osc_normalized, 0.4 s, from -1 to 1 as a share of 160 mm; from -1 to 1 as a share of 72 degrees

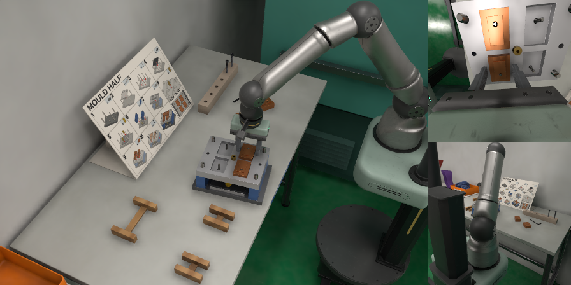R 462 355 978, 1 0 -100, 99 16 0, 52. Base. Camera 140 1263 1991, 30 -63 -72, -90 -43 0

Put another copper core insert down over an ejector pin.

[0.073, -0.371, 0.091, -0.001, 0.000, -0.118, 0.00, 0.000, 0.000, 0.000]
